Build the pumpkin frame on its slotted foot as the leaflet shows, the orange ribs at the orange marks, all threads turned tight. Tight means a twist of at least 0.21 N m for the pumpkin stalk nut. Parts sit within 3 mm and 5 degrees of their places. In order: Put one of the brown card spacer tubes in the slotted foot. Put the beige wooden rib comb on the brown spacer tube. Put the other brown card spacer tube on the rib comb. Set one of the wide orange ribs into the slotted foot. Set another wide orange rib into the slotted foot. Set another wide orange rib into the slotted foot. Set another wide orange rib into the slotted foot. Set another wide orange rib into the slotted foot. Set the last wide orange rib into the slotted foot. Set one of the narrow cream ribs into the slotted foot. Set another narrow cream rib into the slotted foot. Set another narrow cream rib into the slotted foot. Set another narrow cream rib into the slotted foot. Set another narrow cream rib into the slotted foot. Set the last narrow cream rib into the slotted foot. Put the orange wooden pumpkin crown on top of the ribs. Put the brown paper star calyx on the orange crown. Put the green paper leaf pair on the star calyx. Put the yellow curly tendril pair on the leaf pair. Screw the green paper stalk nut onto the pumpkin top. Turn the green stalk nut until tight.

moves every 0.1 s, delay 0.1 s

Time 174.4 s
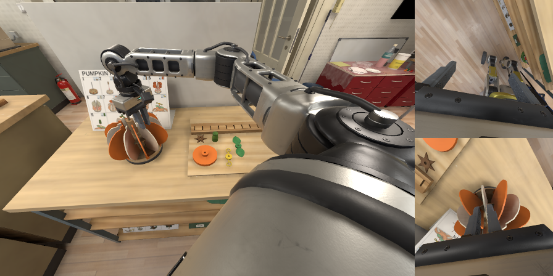C545 R443582350500600500455500411014e514531346 L413554225500600500567500574110e394519158 E452545

R544516497500517500500
R551523497500527500500
R555526496500534500500e552505501
R556529496499537500500
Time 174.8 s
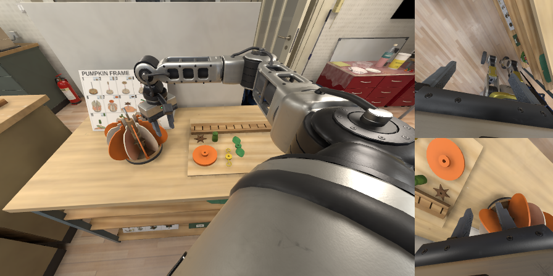C545 R463590349499600501429500429048e532533348 L413554225500600500567500574110e394519158 E452545

R554529496499537500500
R551529497499533499500
R546528497500528499500
R537525497500518500500
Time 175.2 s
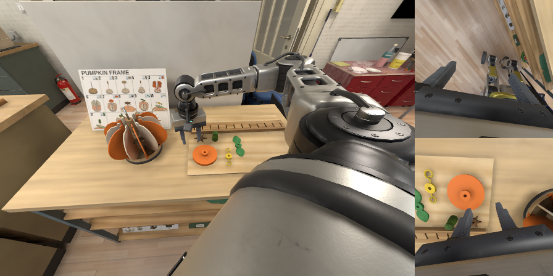C545 R486602347500600500404500474048e555535345 L413553225500600500567500574110e394518158 E452545

R528521498500509500500
R517517499500504500500
R508513499
R503507500
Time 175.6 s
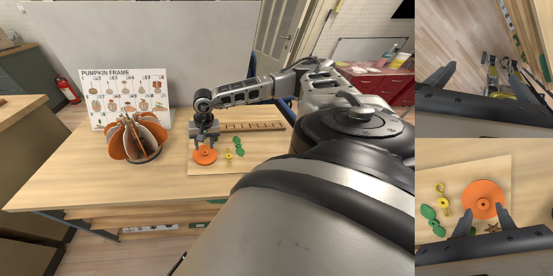C545 R496611346500600500401500487048e566536341 L413553225500600500567500574110e394518158 E452545

hold
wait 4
R499500500
hold
hold
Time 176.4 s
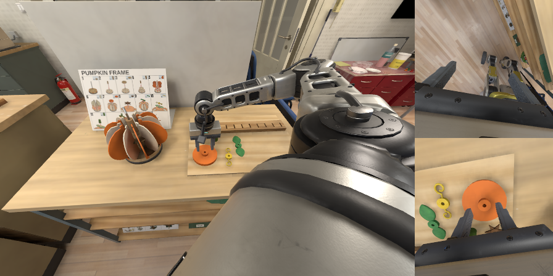C545 R497612346500600500401500487048e566536341 L413553225500600500567500574110e394518158 E452545

hold
R500509502
R500517503
R500518502
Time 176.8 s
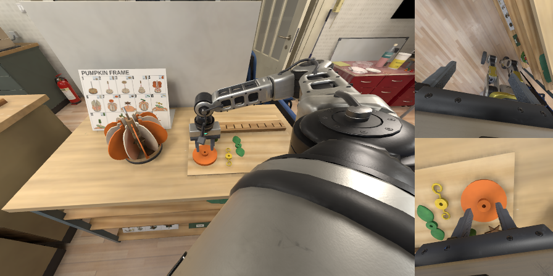C545 R497614347500600500401500487048e565537341 L413553225500600500567500574110e394518158 E452545

R500515500
R500509499
hold
hold
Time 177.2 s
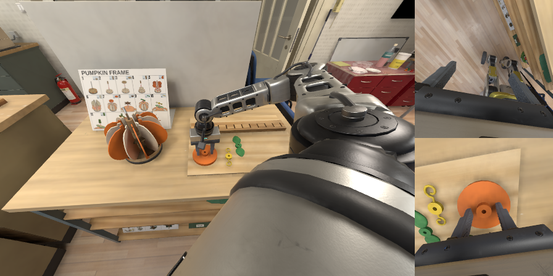C545 R496619347500600500401500487048e564539342 L413553225500600500567500574110e394518158 E452545

hold
R500499501500500500460
R500499501500500500460
R500500500500500500466
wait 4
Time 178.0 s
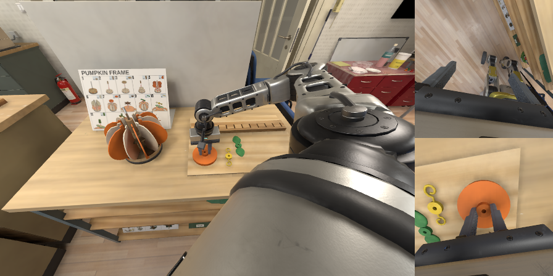C545 R496619347500600500401500487027e564539342 L413553225500600500567500574110e394518158 E452545

R500491500
R497480500
R487469502
R476461504500501499500e482491508
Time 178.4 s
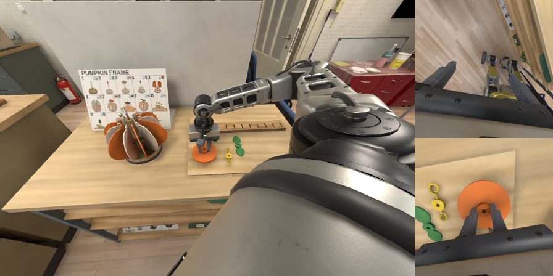C545 R495614347500600500401500487027e564538342 L413553225500600500567500574110e394518158 E452545

R466456506499503499500
R460454507500504500500
R457454507500505500500
R455454507500506500500
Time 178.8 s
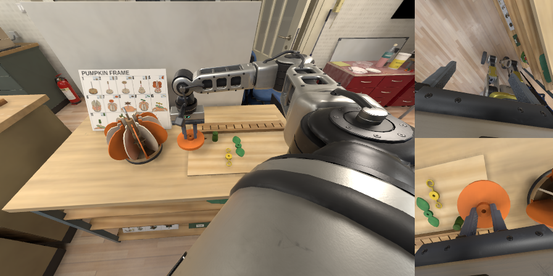C545 R480594350500600500400500492027e554534346 L413553225500600500567500574110e394518158 E452545

R454456507500507500500
R453457507500506500500
R453457507501506501500
R452458507501506501500
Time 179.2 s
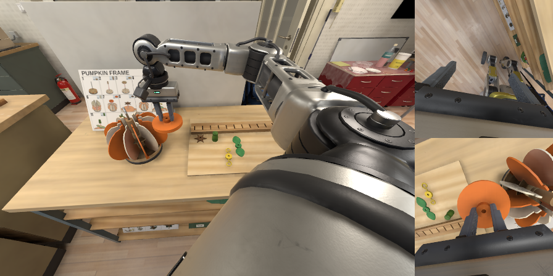C545 R460575353501600499400501501027e534529348 L413553225500600500567500574110e394518158 E452545

R451462508500506500500
R449466508500506500500
R451476508501504500500
R455487508502503501500
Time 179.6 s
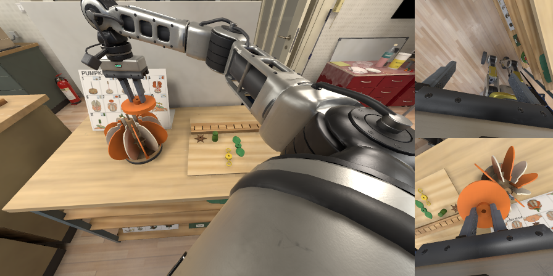C545 R438559356501600499401501510027e510521344 L413553225500600500567500574110e394518158 E452545

R464500507
R473510505
R486515504500500500500
R496514502
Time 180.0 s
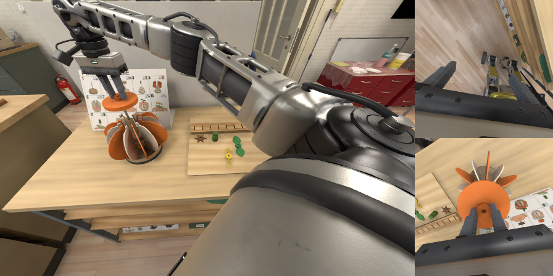C545 R424560358500600500401500512027e491518333 L413553225500600500567500574110e394518158 E452545

R500508501
hold
hold
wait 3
R501501500
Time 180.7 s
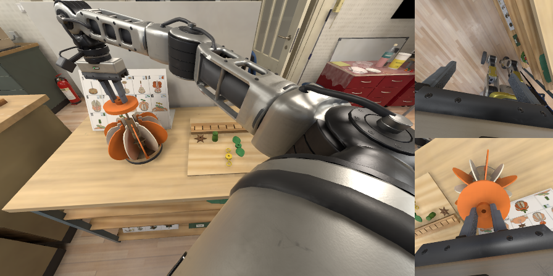C545 R424562358500600500401500512027e490520333 L413553225500600500567500574110e394518158 E452545

hold
hold
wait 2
R500500500501500500500
R499502500
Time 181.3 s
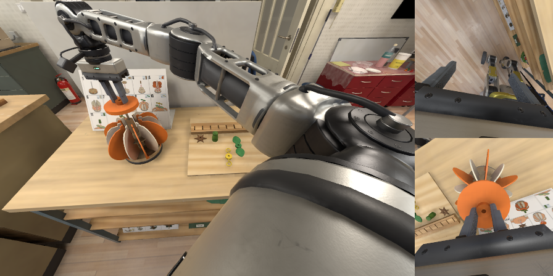C545 R424563358500600500401500512027e490520333 L413553225500600500567500574110e394518158 E452545

R500504500
R500505500
R500505500
R500504500
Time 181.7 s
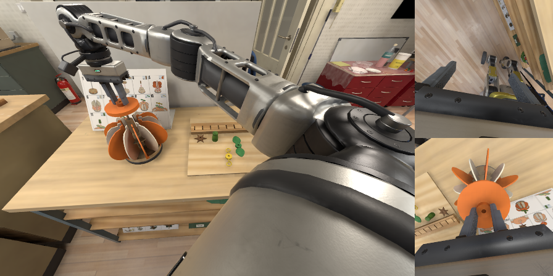C545 R424565358500600501401500512027e491521333 L413553225500600500567500574110e394518158 E452545

hold
hold
hold
R500510500
R500520500
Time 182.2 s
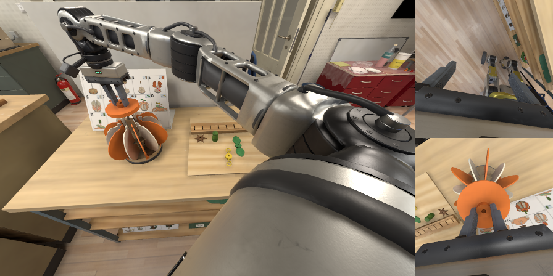C545 R424565358500600501401500512027e491521334 L413553225500600500567500574110e394518158 E452545

R500527500
R500527500
R500522499
R500514500
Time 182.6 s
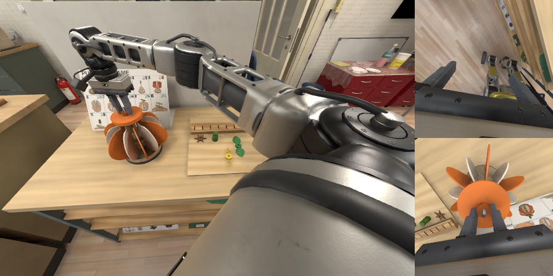C545 R424576358500600501401500512027e492527335 L413553225500600500567500574110e394518158 E452545

R500507500
hold
hold
R500501500500500500513
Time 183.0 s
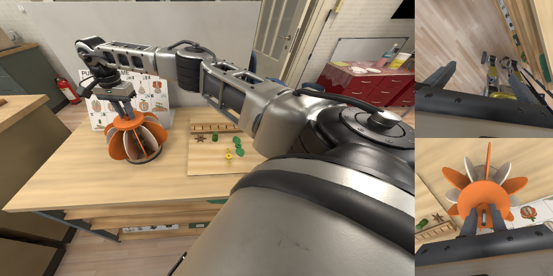C545 R424579358500600501401500512027e492528335 L413553225500600500567500574110e394518158 E452545

hold
hold
hold
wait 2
R500491501
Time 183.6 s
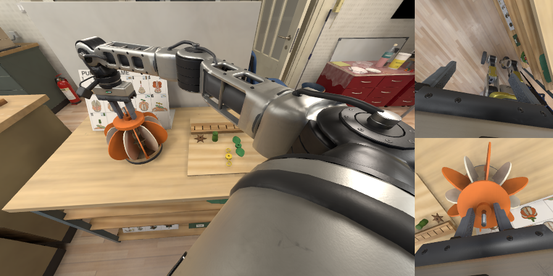C545 R424580358500600501401500512040e492529335 L413553225500600500567500574110e394518158 E452545

R501482502
R507481507500501500500
R514488515500504500500
R524500525500514500500
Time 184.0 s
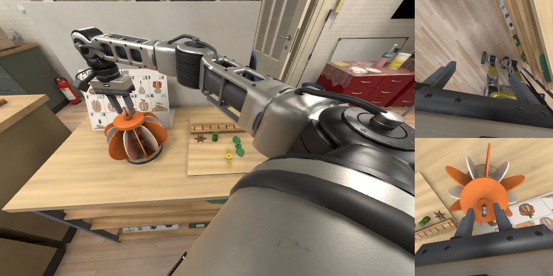C545 R425574360500600501401500513040e493526336 L413553225500600500567500574110e394519158 E452545

R532510529499525500500
R538516524499537500500
R540517517500545500518
R541518510500548500500
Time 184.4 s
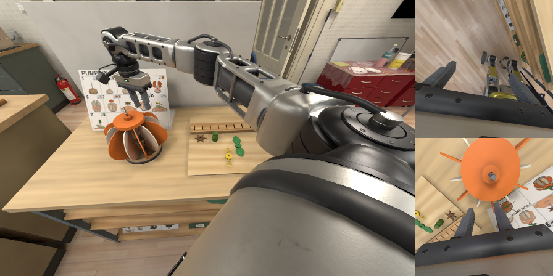C545 R438577370500600500412500547040e504527342 L413553225500600500567500574110e394518158 E452545

R541517506500549500500
R542517503500550500500
R542516502500550500500e544504506
R541517501500550500500
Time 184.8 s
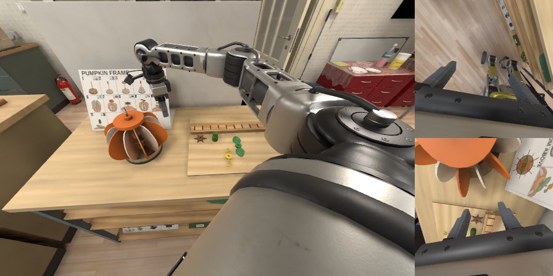C545 R456584374500600501466500594058e523532348 L413553225500600500567500574110e394519158 E452545

R540518499499550500500
R540520499499550500500
R539522500500549500500
R538528499500545500500
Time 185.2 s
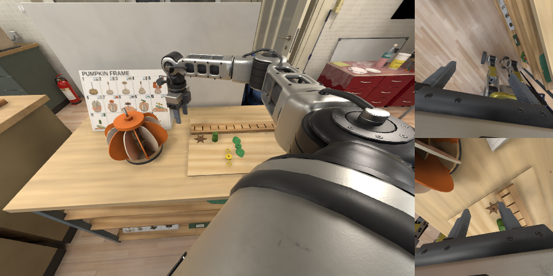C545 R474593374500600500539500592058e541535348 L413554225500600500567500574110e394519158 E452545

R535534499499539500500
R526535500499527500500
R516532500500515500500
R508524499
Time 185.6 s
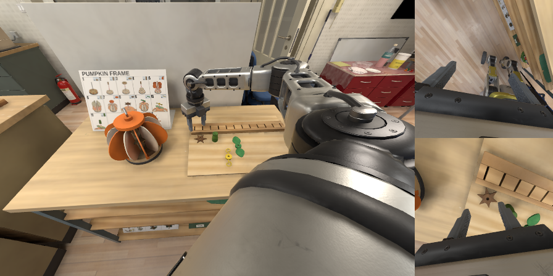C545 R488607373500600500583500556058e553538345 L413554225500600500567500574110e394519158 E452545

R503516500500501500500
R501508500
hold
R500500500
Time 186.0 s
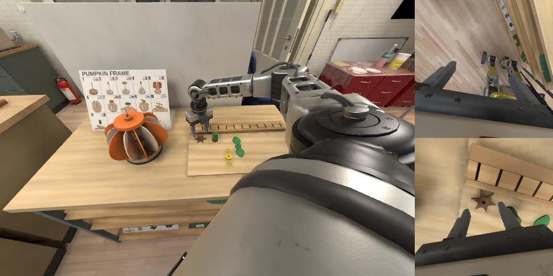C545 R491614373500600500586500552058e554540345 L413554225500600500567500574110e394519158 E452545

hold
R500501500
R499506500
R499512501
R500517501
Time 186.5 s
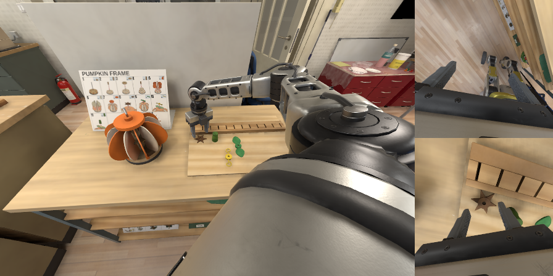C545 R490616373500600500586500552058e554541345 L413554225500600500567500574110e394519158 E452545

R500518500
R500515500
R500510500e496501501
R500505500e498498501
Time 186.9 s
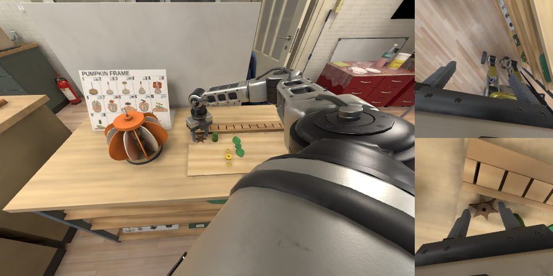C545 R490623373500600500585500552058e552543345 L413554225500600500567500574110e394519158 E452545

hold
R500500500
hold
R500500500501500500460
R500500500501500500460
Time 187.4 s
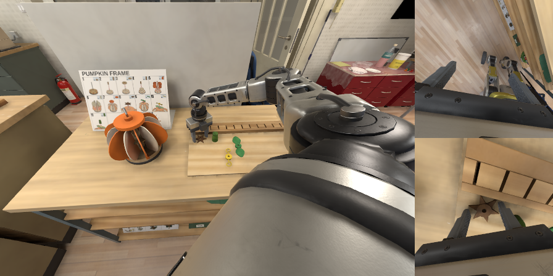C545 R490624373500600500585500552058e552543345 L413554225500600500567500574110e394519158 E452545

R500500500500500500460
R500500500499500500490
R500500500500500500490
R500500500500500500490
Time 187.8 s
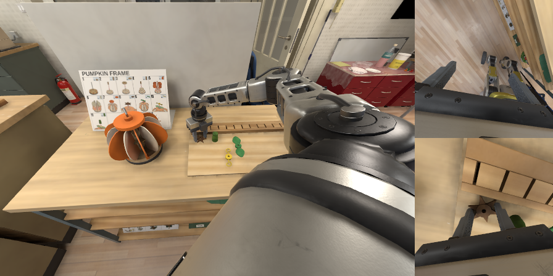C545 R490624373500600500585500552044e552543345 L413554225500600500567500574110e394519158 E452545

hold
hold
hold
hold
R500490499
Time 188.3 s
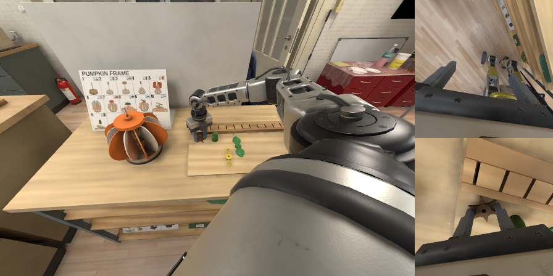C545 R490624373500600500586500552044e552543345 L413554225500600500567500574110e394519158 E452545

R499479496
R494471484
R487466471
R482466460
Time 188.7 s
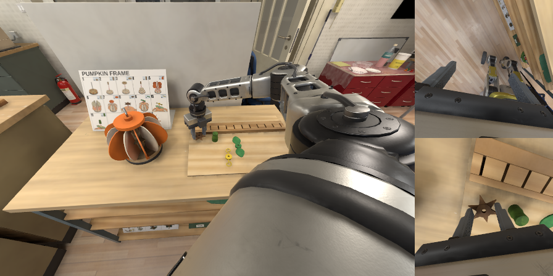C545 R488614368500600500585500552044e554540345 L413554225500600500567500574110e394519158 E452545

R476467455
R466464463500499500500
R458459475
R452457487499499500500
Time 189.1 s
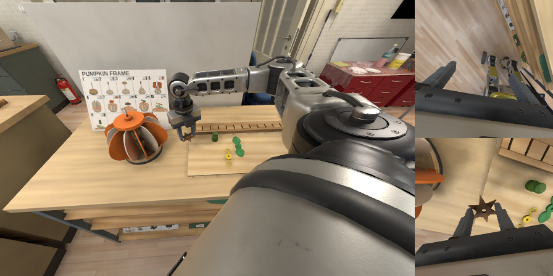C545 R476598352500600501585500553044e550537346 L413554225500600500567500574110e394519158 E452545

R449457497e449483505
R448458504500499500500e446480501
R448457509e445483496
R447459511500499500500e444482490 Le500498500
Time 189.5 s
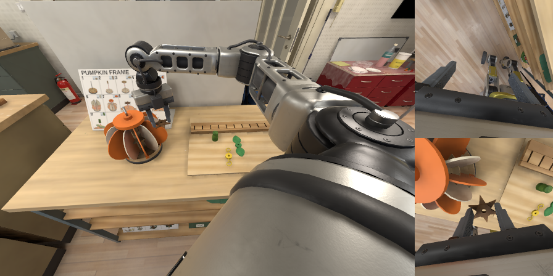C545 R454579351500600500584500554044e529531348 L413553225500600500567500574110e394519158 E452545

R448464512
R452469511
R458476510
R468490509
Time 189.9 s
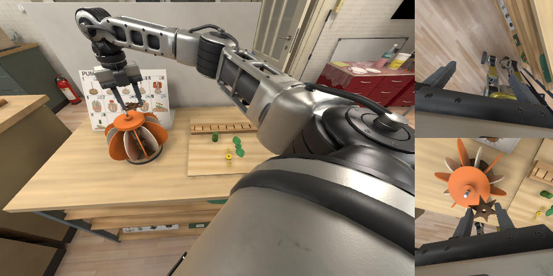C545 R433564356501600499584500554044e504523342 L413554225500600500567500574110e394519158 E452545

R476502507
R487510505
R496513503
R500509502
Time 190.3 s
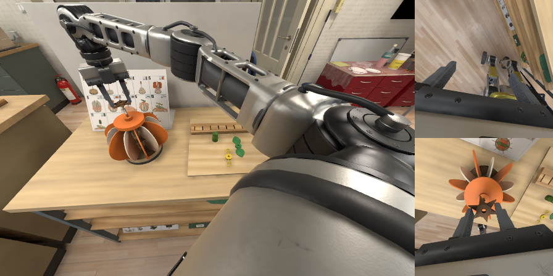C545 R424565358500600500584500554044e491521334 L413554225500600500567500574110e394519158 E452545

hold
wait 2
R500501499500499500500
R500502499
R500503499
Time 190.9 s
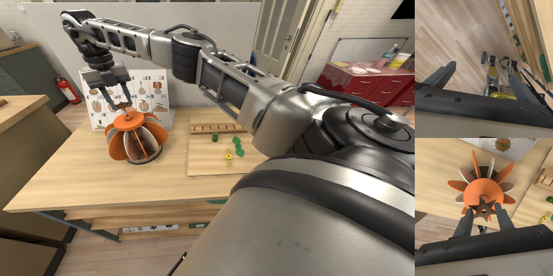C545 R424567358500600500584500555044e491522334 L413554225500600500567500574110e394519158 E452545

R500505500
R500506500
R500505500
R500504500
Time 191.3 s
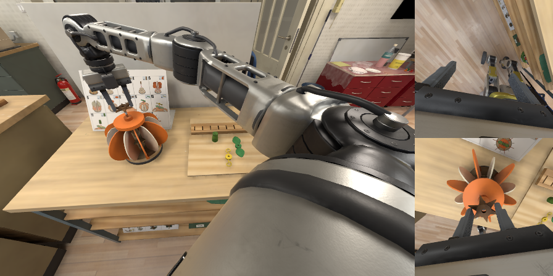C545 R424569358500600500584500555044e491523334 L413554225500600500567500574110e394519158 E452545

hold
hold
hold
R500505500
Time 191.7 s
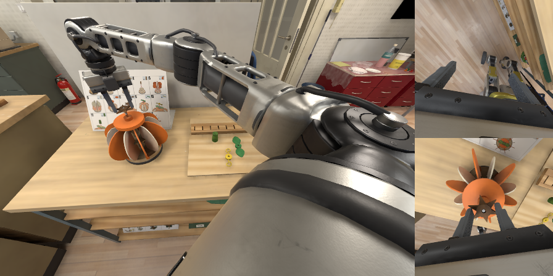C545 R424570358500600500584500555044e491524334 L413554225500600500567500574110e394519158 E452545

R500512500
R500516500
R500515500
R500511500
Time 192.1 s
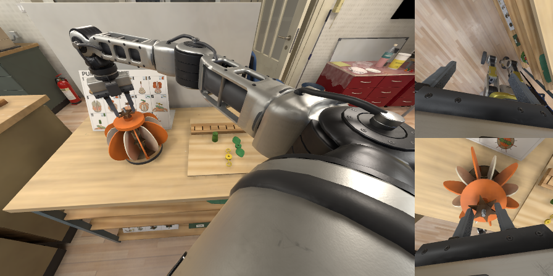C545 R424575358500600500584500555044e492526335 L413554225500600500567500574110e394519158 E452545

R500508500
hold
hold
hold
